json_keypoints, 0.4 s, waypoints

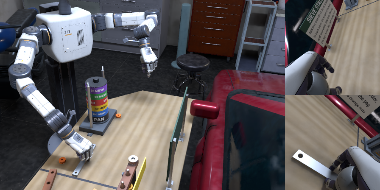R 734 -350 15, 0 0 -100, 86 51 0, 9, tips 15 29 124, 16 62 126, 7 43 74, -10 40 66, -22 40 59. L 582 160 208, 0 1 -100, -95 32 0, 23, tips 15 -21 124, 15 -73 125, 7 -43 74, -10 -40 66, -21 -39 60. Base. Camera 1562 -799 917, -61 59 -53, 68 73 3
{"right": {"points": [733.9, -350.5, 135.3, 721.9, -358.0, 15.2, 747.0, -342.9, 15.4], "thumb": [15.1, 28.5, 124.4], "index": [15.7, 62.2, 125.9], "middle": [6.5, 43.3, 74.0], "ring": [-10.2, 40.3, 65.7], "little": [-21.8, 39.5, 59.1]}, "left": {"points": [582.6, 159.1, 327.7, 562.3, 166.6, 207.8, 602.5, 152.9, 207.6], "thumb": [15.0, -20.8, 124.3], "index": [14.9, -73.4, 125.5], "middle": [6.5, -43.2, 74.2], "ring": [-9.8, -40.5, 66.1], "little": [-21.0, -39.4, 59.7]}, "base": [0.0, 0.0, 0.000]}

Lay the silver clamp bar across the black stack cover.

{"right": {"points": [733.3, -350.7, 138.0, 724.6, -356.2, 18.0, 741.8, -345.9, 18.0], "thumb": [17.1, 51.0, 117.6], "index": [18.6, 41.3, 118.2], "middle": [6.6, 43.4, 68.9], "ring": [-10.2, 40.3, 61.4], "little": [-20.7, 40.5, 55.8]}, "left": {"points": [583.0, 158.8, 327.6, 562.7, 166.3, 207.7, 602.8, 152.7, 207.5], "thumb": [15.0, -20.2, 124.3], "index": [14.9, -73.3, 125.5], "middle": [6.5, -43.3, 74.5], "ring": [-9.8, -40.2, 65.4], "little": [-20.7, -39.4, 59.7]}}
